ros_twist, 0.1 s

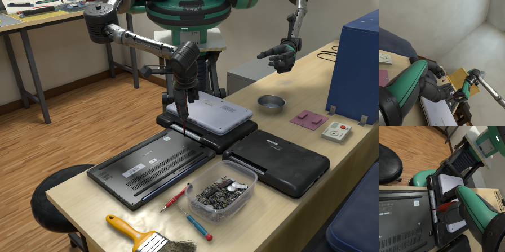R 489 -71 95, 11 8 -99, -99 -2 -11, 9, tips 15 33 124, 24 59 126, 6 56 125, -10 43 56, -22 42 51. L 363 211 207, 37 -93 -2, -93 -36 -3, 42, tips 15 -18 124, 23 -75 126, 6 -75 125, -10 -40 66, -21 -39 60. Base. Camera 1373 -137 584, -85 8 -51, 11 99 -2

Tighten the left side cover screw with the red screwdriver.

right_twist: {linear: {x: 0.002, y: 0.003, z: -0.006}, angular: {x: -0.01, y: -0.01, z: -1.30}}
right_gripper: {position: 0.001}
right_thumb: {thumb_x: 0.000, thumb_y: 0.000, thumb_z: 0.000}
right_index: {index_x: 0.000, index_y: 0.000, index_z: 0.000}
right_middle: {middle_x: 0.000, middle_y: 0.000, middle_z: 0.000}
right_ring: {ring_x: 0.000, ring_y: 0.000, ring_z: 0.000}
right_little: {little_x: 0.000, little_y: 0.000, little_z: 0.000}
left_twist: {linear: {x: 0.000, y: 0.000, z: 0.000}, angular: {x: 0.00, y: 0.00, z: 0.00}}
left_gripper: {position: 0.042}
left_thumb: {thumb_x: 0.000, thumb_y: 0.000, thumb_z: 0.000}
left_index: {index_x: 0.000, index_y: 0.000, index_z: 0.000}
left_middle: {middle_x: 0.000, middle_y: 0.000, middle_z: 0.000}
left_ring: {ring_x: 0.000, ring_y: 0.000, ring_z: 0.000}
left_little: {little_x: 0.000, little_y: 0.000, little_z: 0.000}
cmd_vel: {linear: {x: 0.000, y: 0.000}, angular: {z: 0.00}}
